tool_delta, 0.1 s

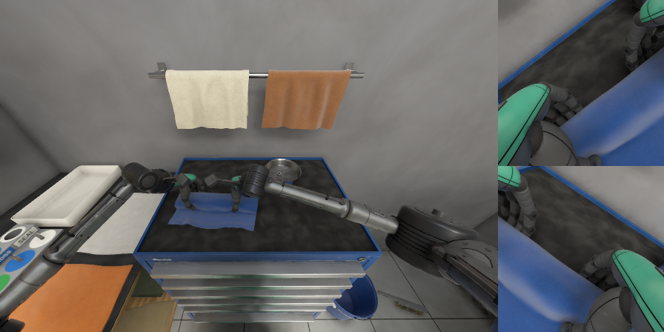R -52 452 383, -21 98 -2, -12 0 99, 54, tips 15 12 124, 21 83 126, 4 80 125, -13 80 121, -28 90 109. L -183 450 390, 20 98 -5, -24 1 -97, 53, tips 15 -13 124, 21 -82 125, 4 -81 126, -12 -81 122, -27 -84 109. Base. Head 0 36. Camera 580, 0 61 79, 100 0 0

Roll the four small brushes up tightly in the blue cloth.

R500500500500500500483t500503500i500495500m500495500r500495500l500501500 L500500500500500500483t500496500i500504500m500505500r500505500l500505500 B500500500 E499500
